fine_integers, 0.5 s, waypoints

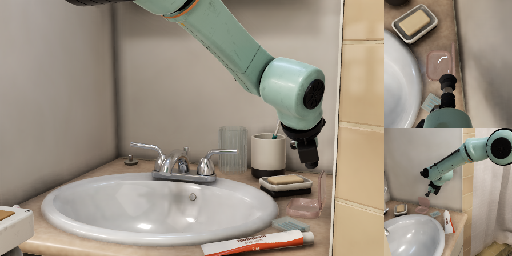R 586 743 110, 11 63 -77, 97 10 22, 40. Camera 654 -124 324, -33 93 -17, 94 33 -1
58593,74313,11034,-17140,-20582,-8341,4000

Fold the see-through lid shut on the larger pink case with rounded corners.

60114,77177,10926,-16626,-18653,-10038,4000
